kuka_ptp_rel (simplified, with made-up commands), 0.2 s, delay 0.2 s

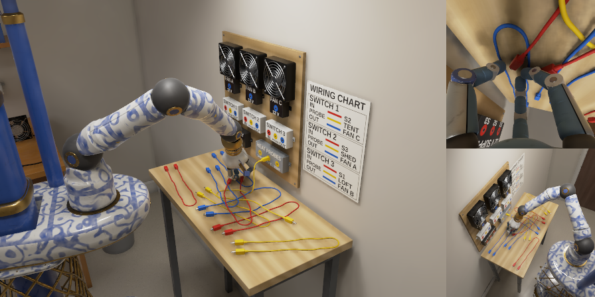R joints 35 55 51 106 -38 25 -127, 566 121 25, 20 39 -90, -92 39 -3, 18, tips 0 -34 147, 8 4 146, -8 4 147. Torso joints 508. Base. Camera 179 -1123 771, 23 87 -44, 96 -28 -4

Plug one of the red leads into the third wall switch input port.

PTP_REL {A1 -0.10, A2 0.21, A3 -0.04, A4 -0.30, A5 -0.03, A6 0.13, A7 -0.07}
GRIP(17.9)
